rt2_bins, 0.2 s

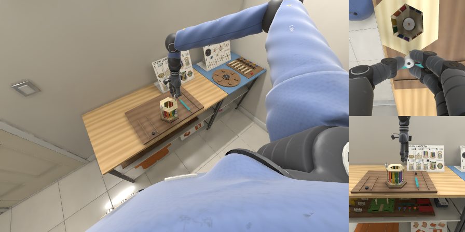R 729 -258 229, -6 -1 -100, 99 10 -6, 7, tips 0 -15 176, 15 14 178, -15 14 178. Base. Head -20 55. Camera 126 -31 889, 53 -19 -82, -34 -94 0

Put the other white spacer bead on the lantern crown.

0 128 128 124 128 128 128 255 128 128 128 128 128 128 128 128 128 128 128 128 128 128
